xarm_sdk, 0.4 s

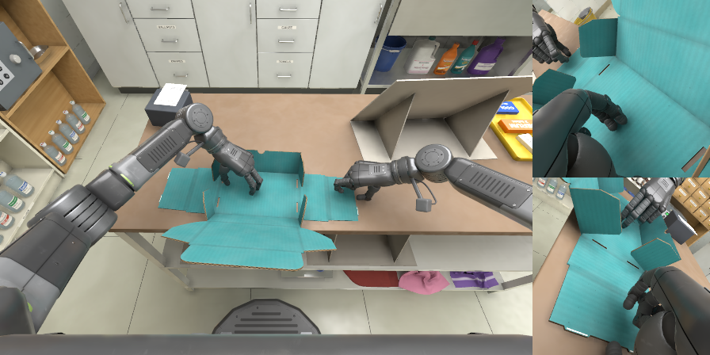R 423 -231 850, 5 21 -98, 25 95 21, 24, tips 15 19 112, 16 73 110, 6 44 73, -10 40 64, -21 39 58. L 449 74 858, -5 0 -100, 32 95 -1, 62, tips 15 -8 124, 23 -85 125, 6 -86 125, -10 -40 66, -22 -39 59. Base. Head 0 55. Camera 64 -1 1453, 57 0 -82, 0 -100 0
right.set_servo_cartesian([423.5, -230.8, 849.8, 167.7, -0.1, 165.5])
right.set_gripper_position(217)
right.move_thumb(15.4, 19.1, 112.1)
right.move_index(16.1, 73.4, 110.2)
right.move_middle(6.2, 43.7, 72.7)
right.move_ring(-9.8, 39.9, 64.4)
right.move_little(-21.2, 39.2, 57.9)
left.set_servo_cartesian([449.5, 74.4, 857.5, -179.2, -3.0, 161.1])
left.set_gripper_position(550)
left.move_thumb(14.7, -8.5, 124.4)
left.move_index(23.5, -85.4, 125.3)
left.move_middle(6.4, -85.9, 125.2)
left.move_ring(-9.6, -40.4, 65.7)
left.move_little(-21.7, -39.2, 59.1)
base.move(0.0, 0.0, 0.0)
head.move(0.0, 55.0)

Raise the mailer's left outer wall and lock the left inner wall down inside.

right.set_servo_cartesian([423.2, -229.7, 845.0, 167.9, 0.0, 165.6])
right.set_gripper_position(305)
right.move_thumb(15.3, 12.5, 109.0)
right.move_index(15.8, 79.9, 110.1)
right.move_middle(6.1, 43.7, 74.7)
right.move_ring(-9.8, 39.9, 66.4)
right.move_little(-21.2, 39.2, 59.8)
left.set_servo_cartesian([445.5, 75.1, 847.2, -180.3, -4.1, 160.7])
left.set_gripper_position(602)
left.move_thumb(13.7, -9.4, 124.4)
left.move_index(23.5, -85.6, 125.3)
left.move_middle(8.1, -98.1, 127.3)
left.move_ring(-9.7, -40.5, 64.9)
left.move_little(-21.5, -39.2, 59.1)
